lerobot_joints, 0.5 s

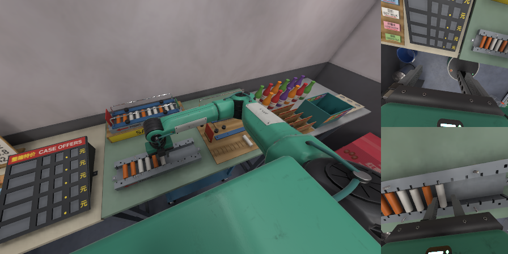R joints 71 22 -91 112 -110 89 90, 449 -12 900, 0 0 -100, -1 -100 0, 34. L joints 19 104 -1 132 112 -95 41, 352 414 1173, 0 0 -100, 0 -100 0, 110. Torso joints 688. Base. Head -22 50. Camera 126 -26 1475, 59 -24 -77, -37 -93 0
{"right_j1.pos": 70.7, "right_j2.pos": 22.5, "right_j3.pos": -91.1, "right_j4.pos": 112.1, "right_j5.pos": -110.1, "right_j6.pos": 88.7, "right_j7.pos": 90.4, "right_grip.pos": 31, "left_j1.pos": 19.1, "left_j2.pos": 103.7, "left_j3.pos": -0.7, "left_j4.pos": 132.3, "left_j5.pos": 112.3, "left_j6.pos": -94.7, "left_j7.pos": 40.9, "left_grip.pos": 100, "t1.pos": 688.4, "forward.pos": 0.0, "left.pos": 0.0, "turn_left.pos": 0.0, "pan.pos": -22.0, "tilt.pos": 49.9}

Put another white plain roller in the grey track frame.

{"right_j1.pos": 72.4, "right_j2.pos": 39.5, "right_j3.pos": -90.3, "right_j4.pos": 123.7, "right_j5.pos": -107.9, "right_j6.pos": 88.2, "right_j7.pos": 85.0, "right_grip.pos": 31, "left_j1.pos": 19.4, "left_j2.pos": 103.5, "left_j3.pos": -1.1, "left_j4.pos": 132.3, "left_j5.pos": 112.1, "left_j6.pos": -94.8, "left_j7.pos": 40.9, "left_grip.pos": 100, "t1.pos": 689.5, "forward.pos": 0.0, "left.pos": 0.1, "turn_left.pos": 0.0, "pan.pos": -21.9, "tilt.pos": 49.9}
